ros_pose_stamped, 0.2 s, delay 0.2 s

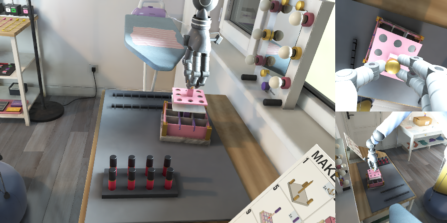R 538 -901 971, -1 0 -100, -55 -84 0, 19, tips 0 -21 177, 15 21 178, -15 20 178. Base. Camera -219 -1343 1337, 71 49 -50, 61 -78 11
pose: {position: {x: 0.5383, y: -0.9013, z: 0.9707}, orientation: {x: 0.958, y: -0.287, z: -0.005, w: 0.000}}
gripper: {position: 0.0190}
thumb: {thumb_x: 0.0000, thumb_y: -0.0209, thumb_z: 0.1769}
index: {index_x: 0.0152, index_y: 0.0213, index_z: 0.1782}
middle: {middle_x: -0.0152, middle_y: 0.0200, middle_z: 0.1777}
base: {forward: 0.0000, left: 0.0000, turn_left: 0.000}

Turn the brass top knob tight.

pose: {position: {x: 0.5398, y: -0.9027, z: 0.9706}, orientation: {x: 0.818, y: -0.575, z: -0.004, w: 0.000}}
gripper: {position: 0.0039}
thumb: {thumb_x: 0.0000, thumb_y: -0.0064, thumb_z: 0.1713}
index: {index_x: 0.0152, index_y: 0.0097, index_z: 0.1747}
middle: {middle_x: -0.0152, middle_y: 0.0123, middle_z: 0.1750}
